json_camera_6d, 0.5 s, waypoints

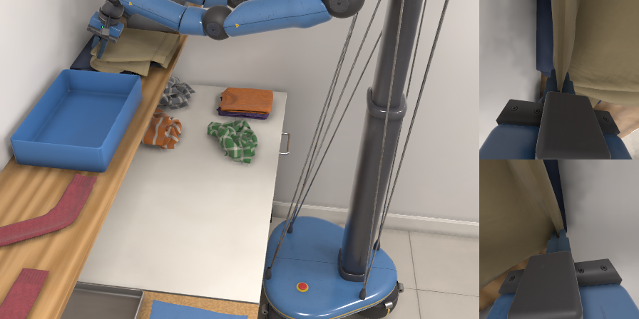R -456 -470 2008, -61 57 55, -78 -55 -30, 4. L -451 -340 1835, -42 68 60, 90 41 17, 11. Base. Camera 2083, 2 -79 -62
{"right": {"position": [-0.456, -0.470, 2.008], "rotation": [-0.128, 0.609, -0.783, -0.780, -0.549, -0.299], "gripper": 0.004}, "left": {"position": [-0.451, -0.340, 1.835], "rotation": [0.130, -0.609, 0.782, 0.898, 0.407, 0.168], "gripper": 0.011}, "base": [0.000, 0.000, 0.000]}

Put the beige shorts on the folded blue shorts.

{"right": {"position": [-0.458, -0.469, 2.009], "rotation": [-0.130, 0.608, -0.784, -0.778, -0.552, -0.299], "gripper": 0.026}, "left": {"position": [-0.454, -0.340, 1.835], "rotation": [0.131, -0.608, 0.783, 0.898, 0.407, 0.166], "gripper": 0.030}, "base": [0.000, 0.000, 0.000]}
